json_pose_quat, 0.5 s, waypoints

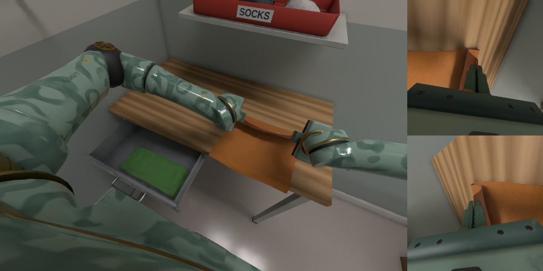R 566 -132 874, 71 -1 -70, -70 1 -71, 2. L 572 101 874, 71 -2 -71, 71 -2 71, 2. Base. Head 26 54. Camera 157 32 1301, 52 25 -81, 44 -90 0
{"right": {"position": [0.566, -0.132, 0.874], "rotation": [0.272, -0.648, 0.656, -0.274], "gripper": 0.002}, "left": {"position": [0.572, 0.101, 0.874], "rotation": [0.275, 0.664, 0.642, 0.266], "gripper": 0.002}, "base": [0.000, 0.000, 0.000], "head": [0.450, 0.949]}

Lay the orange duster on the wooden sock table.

{"right": {"position": [0.540, -0.131, 0.834], "rotation": [0.268, -0.650, 0.657, -0.272], "gripper": 0.003}, "left": {"position": [0.547, 0.101, 0.833], "rotation": [0.274, 0.665, 0.642, 0.266], "gripper": 0.004}}
